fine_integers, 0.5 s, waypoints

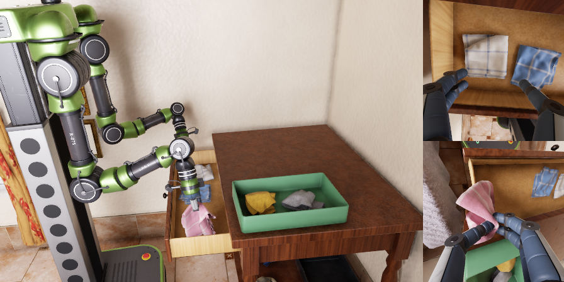R 422 -255 844, 15 31 -94, 4 95 31, 0, tips 0 -6 141, 12 7 144, -12 6 144. L 443 285 762, 21 -2 -98, -8 -100 0, 90, tips 0 54 146, 12 -53 147, -12 -52 147. Base. Camera 363 -1187 1542, 12 89 -43, 99 -16 -5
42183,-25506,84377,941,29638,4749,0,0,-564,14120,1152,671,14438,-1152,582,14383,44276,28516,76210,31126,-1305,3310,8951,0,5418,14564,1151,-5251,14695,-1152,-5234,14688,0,0,0

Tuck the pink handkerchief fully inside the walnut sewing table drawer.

41783,-30295,83213,1080,30276,3341,0,0,1520,12896,1151,-1202,13495,-1151,-1193,13454,44272,28531,76206,31126,-1305,3310,8971,0,5405,14593,1152,-5244,14697,-1152,-5272,14685,4,0,0
